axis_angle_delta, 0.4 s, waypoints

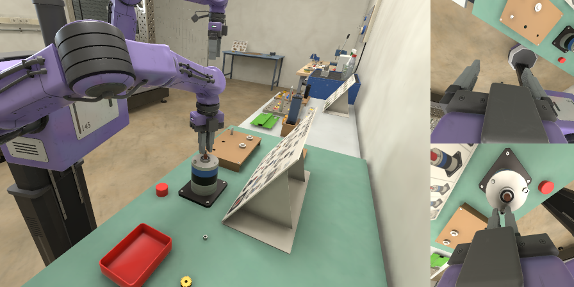R 444 64 140, 0 0 -100, -80 -60 0, 15. L 392 437 384, 0 0 -100, 0 -100 0, 94. Base. Camera 562 -557 488, -12 88 -46, 98 17 7

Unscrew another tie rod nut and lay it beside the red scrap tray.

right position: 0.0 0.0 0.1; rotation: 0.01 0.00 -1.00 59.3
left position: 0.0 0.0 0.0
base: 0.0 0.0 0.0
